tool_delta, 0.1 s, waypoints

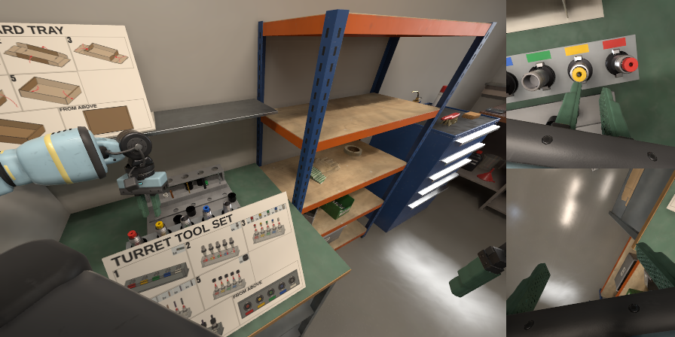R 360 300 84, -1 100 0, -87 -1 50, 110. L -304 420 360, 1 97 -25, -100 -1 -7, 24. Base. Camera 603, 0 58 81, 100 0 0

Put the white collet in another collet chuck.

R501500500500498500500 L467488512511485444500 B500500500
